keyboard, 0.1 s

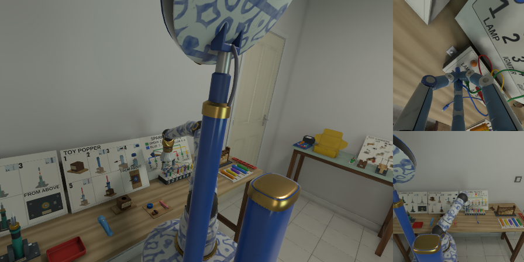R -110 632 1153, 4 99 10, 43 -10 90, 0, tips 0 -8 145, 8 4 145, -6 3 145. Base. Camera 711, 4 29 96, 99 -13 0

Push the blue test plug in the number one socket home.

> f2 x1 middle -1 1 1
